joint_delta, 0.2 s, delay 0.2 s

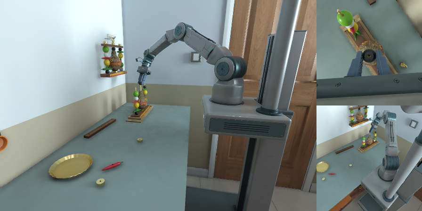R joints 44 54 9 63 19 68 73, 615 -336 246, 21 37 -91, 87 -49 0, 25. Torso joints 592. Base. Camera 229 862 434, 20 -94 -28, -98 -21 1

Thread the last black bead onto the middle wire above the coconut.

R500504500501500495498494 B500500500
